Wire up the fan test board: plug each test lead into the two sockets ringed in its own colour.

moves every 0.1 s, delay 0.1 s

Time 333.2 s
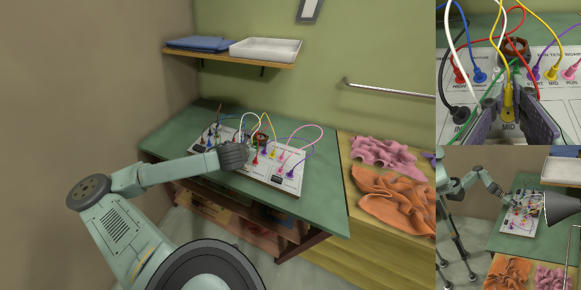C543 R534614361541559570586500450013e423593297

hold
R499503498
R499505497
R499506498
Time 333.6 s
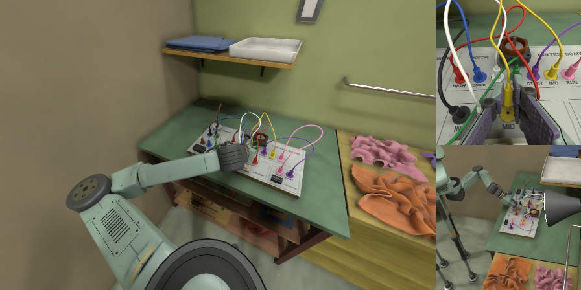C543 R534614361541559570586500450013e423593297

R499505500
R500504500
R500502500
R499501499497500502500
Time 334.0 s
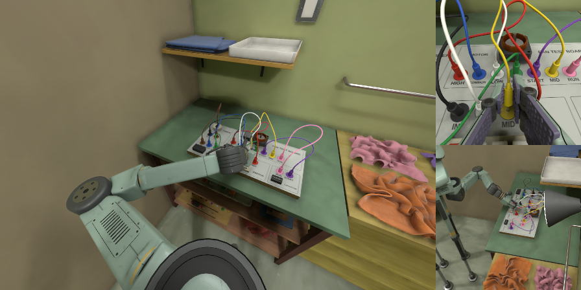C543 R534616361541559570586500450013e423595296

R498500498493500504500
R498499497490500506500
R498498496489500507500
R498498496488500507500
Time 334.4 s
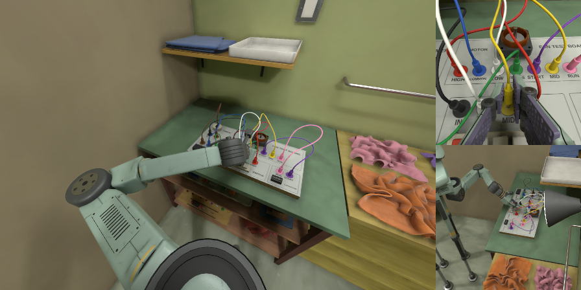C543 R533615360536569562586500450013e425587300

R497498496488500507500
R498499497490500506500e506477509
R498499497492500505500
R499500498495500503500
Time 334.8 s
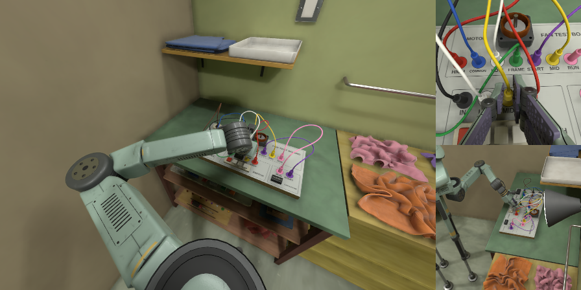C543 R533615358530581551586500450013e428578304

hold
R500500500
hold
R500500500500500500494
R500500500500500500494
R500501500499500499494
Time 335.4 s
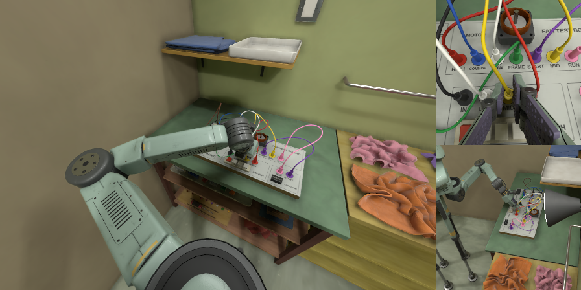C543 R533615358529582549586500450013e428577305

R500503500
R500505500
R500506500
R500508500
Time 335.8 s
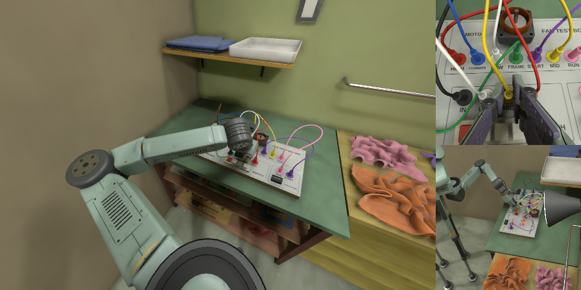C543 R533616358530582549586499450012e428578305

R500508500
R500509500
R500511500
R500513500
